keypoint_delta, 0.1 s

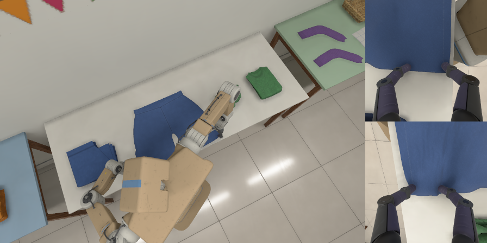R 211 1496 438, 0 100 0, -43 0 90, 47, tips 0 -30 145, 0 34 146. L -319 1496 180, 23 97 11, 43 0 -90, 66, tips 0 42 146, 0 -41 146. Base. Camera 1512, -2 94 33, 100 2 0

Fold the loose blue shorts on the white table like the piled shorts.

R501501498498501502502501494t500499500i500498500 L501503498497499503501500494t500502500i500502499 B500500500
